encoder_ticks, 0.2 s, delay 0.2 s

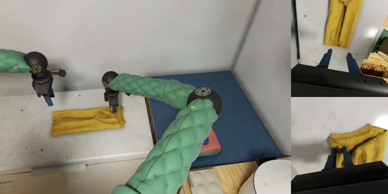R joints 86 40 -107 90 -94 70 -45, 842 -220 20, 0 0 -100, -99 -11 0, 20. L joints 107 30 -116 104 -79 69 -15, 753 53 193, -1 0 -100, -99 -11 1, 44. Torso joints 749. Camera 48 -334 945, 69 -5 -73, -4 -100 3
3029,2500,826,3073,979,2843,1540,20,3266,2387,725,3236,1144,2837,1882,44,749

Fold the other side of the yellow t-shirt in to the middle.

3028,2496,828,3063,983,2844,1533,8,3266,2387,725,3236,1144,2837,1882,44,749
